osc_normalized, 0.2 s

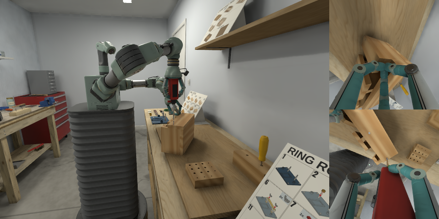R 411 -334 346, -2 0 -100, -12 -99 0, 31, tips 0 -16 143, 28 4 142, -21 16 145. L 506 -107 183, 42 -32 -85, 87 43 26, 0, tips 0 8 141, 6 -1 140, -4 -2 142. Base. Camera 221 -1138 462, 18 96 -22, 98 -18 -1

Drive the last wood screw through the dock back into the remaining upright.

[0.000, 0.000, -0.045, 0.000, 0.000, 0.000, 0.77, 0.000, 0.000, 0.000, 0.000, 0.000, 0.000, 0.000, 0.000, 0.000, 0.000, 0.000, 0.000, 0.000, 0.000, 0.000, 0.98, 0.000, 0.075, 0.050, 0.090, -0.051, 0.074, -0.091, -0.051, 0.076, 0.000, 0.000, 0.000]
